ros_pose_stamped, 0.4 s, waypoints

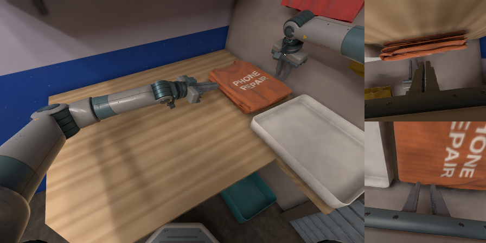R 786 -472 897, 22 -30 -93, 87 48 5, 26. L 708 -144 902, 47 -84 -26, 87 49 1, 5. Base. Head 0 50. Camera 133 -1 1346, 64 0 -77, 0 -100 0
right_pose: {position: {x: 0.7862, y: -0.4723, z: 0.8974}, orientation: {x: 0.503, y: 0.843, z: -0.073, w: 0.175}}
right_gripper: {position: 0.0262}
left_pose: {position: {x: 0.7080, y: -0.1443, z: 0.9016}, orientation: {x: 0.403, y: 0.683, z: -0.306, w: 0.527}}
left_gripper: {position: 0.0048}
base: {forward: 0.0000, left: 0.0000, turn_left: 0.000}
head: {pan: 0.000, tilt: 0.873}

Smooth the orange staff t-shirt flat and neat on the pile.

right_pose: {position: {x: 0.7932, y: -0.4743, z: 0.8634}, orientation: {x: 0.503, y: 0.844, z: -0.071, w: 0.171}}
left_pose: {position: {x: 0.7073, y: -0.1440, z: 0.9019}, orientation: {x: 0.403, y: 0.685, z: -0.306, w: 0.524}}
left_gripper: {position: 0.0074}
base: {forward: 0.0002, left: -0.0001, turn_left: 0.000}
